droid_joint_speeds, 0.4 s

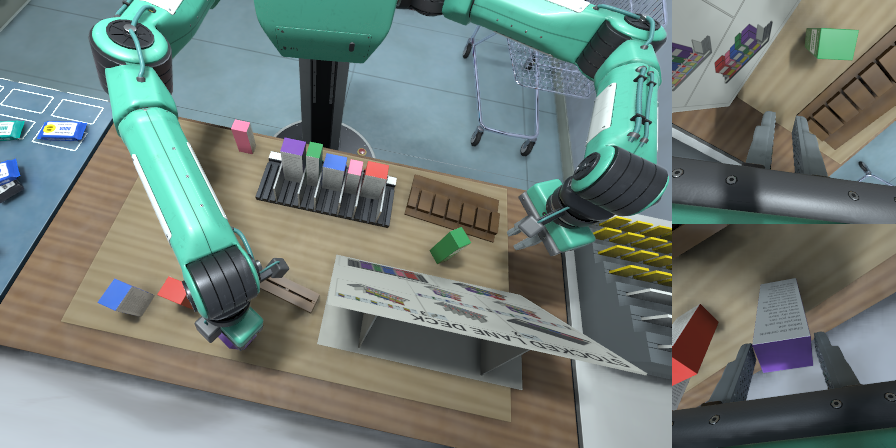R joints 99 7 -109 42 -85 80 -107, 835 -130 131, 20 -16 -97, 62 79 0, 58. L joints 101 53 -92 82 95 -98 137, 655 396 196, 0 0 -100, -95 -30 0, 18. Torso joints 594. Base. Camera 876 19 728, -39 5 -92, -3 100 7

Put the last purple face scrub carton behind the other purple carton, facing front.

[0.00, 0.01, 0.00, 0.03, -0.01, -0.02, 0.03, 0.53, 0.00, 0.00, 0.00, 0.00, 0.00, 0.00, 0.00, 0.84, 0.000, 0.000, 0.000, 0.000]
